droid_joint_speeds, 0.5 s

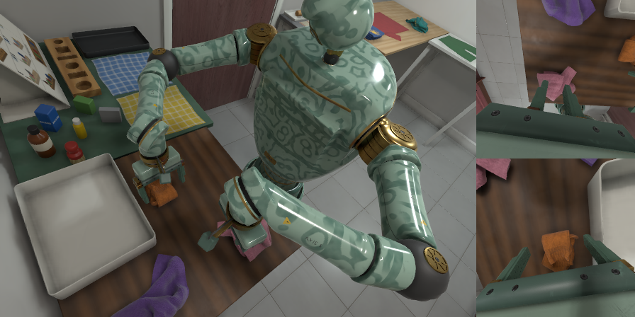R joints 87 25 -77 87 -130 105 -64, 541 -70 67, -6 20 -98, 100 3 -5, 105. L joints 109 39 -88 101 143 -119 93, 492 168 171, -12 -2 -99, -18 -98 4, 30. Torso joints 229. Base. Camera 714 263 716, -51 -37 -78, -76 62 21

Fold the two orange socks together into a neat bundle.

[-0.21, 0.00, -0.01, -0.02, -0.04, -0.23, 0.05, 0.04, 0.00, 0.00, 0.00, 0.00, 0.00, 0.00, 0.00, 0.73, 0.000, 0.000, 0.000, 0.000]
